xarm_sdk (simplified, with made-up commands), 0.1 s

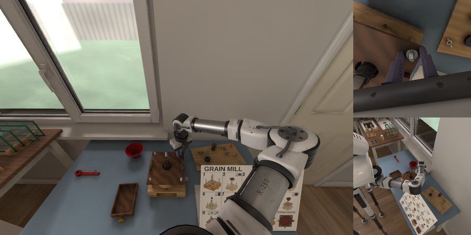R 685 73 149, 1 0 -100, 71 -70 1, 29. Base. Camera 256 16 721, 79 15 -60, 18 -98 0
arm.set_servo_cartesian([685.2, 72.7, 148.8, 179.6, -0.1, 45.2])
arm.set_gripper_position(222)
base.move(0.0, 0.0, 0.0)

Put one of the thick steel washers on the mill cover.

arm.set_servo_cartesian([685.9, 72.4, 180.0, 179.5, -0.2, 45.2])
base.move(-0.1, 0.2, 0.0)
